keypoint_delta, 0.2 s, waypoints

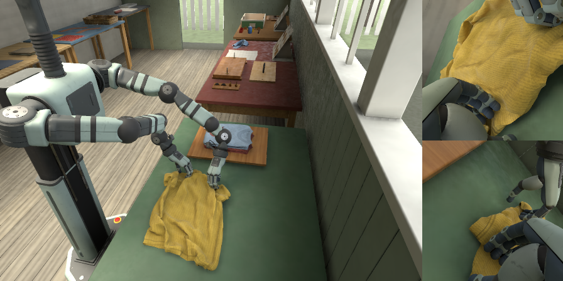R -137 795 881, 1 100 -1, 91 -1 -41, 31, tips 13 18 105, 18 61 106, 3 62 105, -10 62 102. L 5 794 811, 14 99 -9, 50 1 87, 34, tips 13 -17 104, 17 -63 105, 3 -63 105, -11 -63 102. Base. Camera 1610, -1 58 82, 100 2 0

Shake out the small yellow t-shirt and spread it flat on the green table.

R501504500504499498496500501t500503500i500498500m500498500r500498500 L499504500498500498502501505t500499500i501501500m500502500r500502500 B500500500
